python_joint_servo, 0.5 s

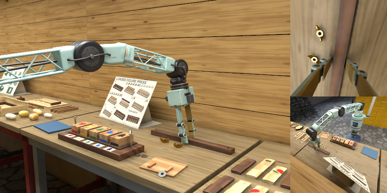R joints 13 77 27 -12 72 -100, 1118 -320 870, 2 -21 -98, 100 1 2, 54. Torso joints 146. Base. Camera -4 -1063 1306, 73 66 -17, 67 -74 -1
arm.servo_j([0.228, 1.347, 0.474, -0.208, 1.260, -1.753])
arm.gripper.move(0.054)
torso.move(0.146)
base.move(0.000, 0.000, 0.000)

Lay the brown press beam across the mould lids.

arm.gripper.move(0.031)
